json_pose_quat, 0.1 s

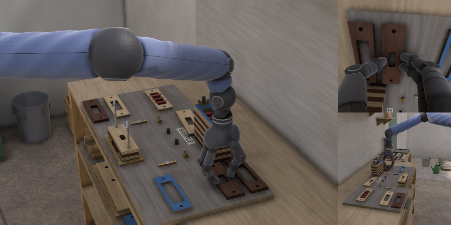R 834 -430 50, 0 0 -100, -100 1 0, 33, tips 0 -32 177, 15 24 178, -15 24 178. Base. Camera 200 -1721 1025, 30 83 -47, 93 -36 -3
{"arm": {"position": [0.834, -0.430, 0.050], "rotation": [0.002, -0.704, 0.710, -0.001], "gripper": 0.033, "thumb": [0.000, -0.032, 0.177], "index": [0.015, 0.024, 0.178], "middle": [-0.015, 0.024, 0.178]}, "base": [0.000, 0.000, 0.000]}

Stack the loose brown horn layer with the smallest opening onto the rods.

{"arm": {"position": [0.829, -0.428, 0.072], "rotation": [0.003, -0.704, 0.710, -0.001], "gripper": 0.018, "thumb": [0.000, -0.003, 0.166], "index": [0.015, 0.003, 0.170], "middle": [-0.015, 0.003, 0.171]}}
